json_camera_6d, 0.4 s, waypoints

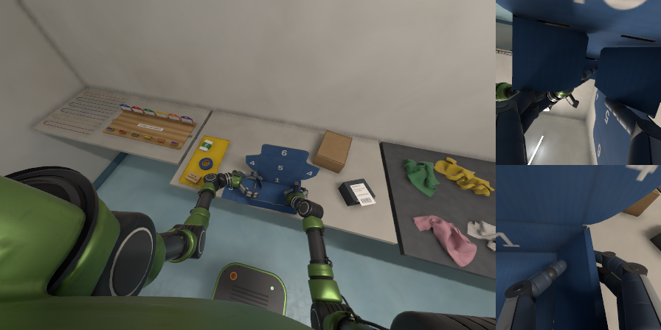R 257 135 940, 33 -20 92, 94 4 -33, 30, tips 0 -26 145, 12 23 146, -12 19 146. L 51 106 917, 95 31 -6, 27 -73 62, 82, tips 0 48 145, 12 -53 146, -12 -49 147. Base. Head 15 55. Camera 1698, 0 -57 -82
{"right": {"position": [0.257, 0.135, 0.940], "rotation": [-0.029, -0.980, -0.199, 0.942, 0.040, -0.333], "gripper": 0.030, "thumb": [0.000, -0.026, 0.145], "index": [0.012, 0.023, 0.146], "middle": [-0.012, 0.019, 0.146]}, "left": {"position": [0.051, 0.106, 0.917], "rotation": [-0.149, 0.607, 0.781, 0.274, -0.733, 0.622], "gripper": 0.082, "thumb": [0.000, 0.048, 0.145], "index": [0.012, -0.053, 0.146], "middle": [-0.012, -0.049, 0.147]}, "base": [0.000, 0.000, 0.000], "head": [0.261, 0.959]}

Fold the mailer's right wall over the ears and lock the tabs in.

{"right": {"position": [0.257, 0.136, 0.943], "rotation": [-0.024, -0.981, -0.193, 0.944, 0.042, -0.328], "gripper": 0.033, "thumb": [0.000, -0.029, 0.145], "index": [0.012, 0.022, 0.146], "middle": [-0.012, 0.020, 0.147]}, "left": {"position": [0.051, 0.111, 0.922], "rotation": [-0.151, 0.608, 0.779, 0.272, -0.732, 0.624], "gripper": 0.084, "thumb": [0.000, 0.051, 0.145], "index": [0.012, -0.050, 0.147], "middle": [-0.012, -0.050, 0.147]}, "base": [0.000, 0.000, 0.000], "head": [0.264, 0.960]}
